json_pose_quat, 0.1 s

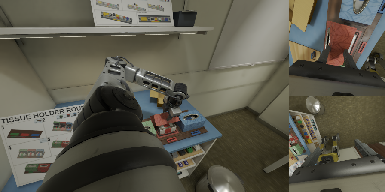R 338 -221 518, 0 0 -100, 0 -100 0, 110. L 325 441 128, 1 29 -96, -5 -96 -29, 44. Base. Head 72 35. Camera 68 83 564, 26 77 -58, 95 -31 0
{"right": {"position": [0.338, -0.221, 0.518], "rotation": [0.000, 1.000, 0.000, 0.000], "gripper": 0.110}, "left": {"position": [0.325, 0.441, 0.128], "rotation": [0.145, -0.989, 0.025, 0.000], "gripper": 0.044}, "base": [0.000, 0.000, 0.000], "head": [1.251, 0.619]}

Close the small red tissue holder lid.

{"right": {"position": [0.338, -0.220, 0.518]}, "left": {"position": [0.325, 0.427, 0.125], "rotation": [0.208, -0.978, 0.024, -0.001]}}
